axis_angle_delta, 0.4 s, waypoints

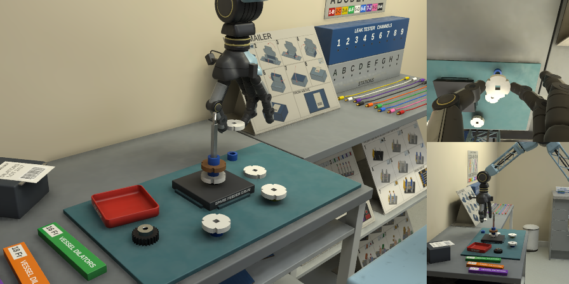R 734 -108 115, 0 0 -100, -1 -100 0, 48, tips 0 -37 176, 30 94 176, 0 34 178, -30 95 176. Camera -60 639 505, 70 -60 -38, -65 -76 2

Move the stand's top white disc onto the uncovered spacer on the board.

position: 0.1 0.0 -3.2; gripper: 3.3; thumb: 0.0 1.6 -0.4; index: 0.0 0.0 -0.1; middle: 0.0 -2.3 -0.7; ring: 0.0 0.0 0.0
